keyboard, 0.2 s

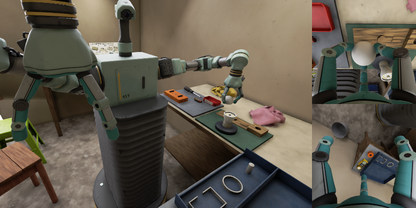R -139 155 235, 0 100 0, 83 0 55, 142, tips 0 -82 147, 71 41 147, -71 41 147. L 441 373 808, 0 100 0, 89 0 -46, 53, tips 0 34 146, 30 -17 146, -31 -18 146. Base. Camera 489, 1 46 89, 100 -3 0

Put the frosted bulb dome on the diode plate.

L> a13 r25 s37 x15
